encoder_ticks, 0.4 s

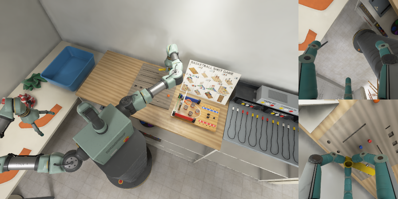R joints 69 114 -81 71 -110 100 65, 116 -774 157, 0 0 -100, 75 66 0, 20, tips 0 -17 131, 16 9 133, -17 9 133. L joints 120 47 -93 115 -105 122 -62, 399 212 329, 0 0 -100, 0 -100 0, 142, tips 0 82 147, 71 -41 147, -71 -41 147. Torso joints 430. Base. Camera -354 44 1277, 32 -37 -87, -76 -65 0
2837,3342,1129,2858,796,3188,2793,20,0,-17,131,16,9,133,-17,9,133,3418,2578,990,3353,855,3435,1338,142,0,82,147,71,-41,147,-71,-41,147,430,0,0,2048

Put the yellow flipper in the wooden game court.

2837,3341,1128,2853,797,3188,2789,6,0,-15,131,7,6,128,-6,6,126,3419,2577,991,3353,855,3436,1340,142,0,82,147,71,-41,147,-71,-41,147,430,0,0,2019
